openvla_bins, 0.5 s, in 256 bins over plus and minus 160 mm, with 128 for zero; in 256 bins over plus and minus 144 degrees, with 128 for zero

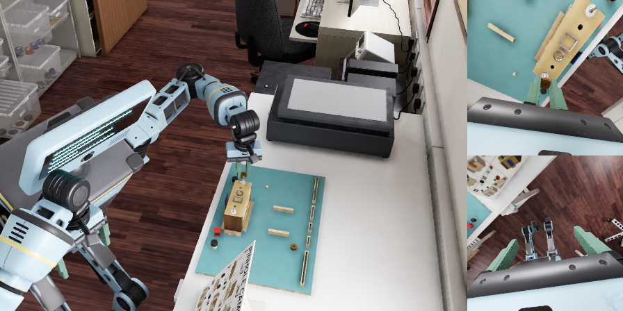R -339 228 1153, -1 76 65, -62 50 -61, 110. L 32 60 1666, -1 76 65, -99 6 -9, 18. Base. Camera 1257, 1 -76 -65

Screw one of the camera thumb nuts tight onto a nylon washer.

128 128 128 128 128 128 255 128 130 130 128 128 128 0 128 128 128
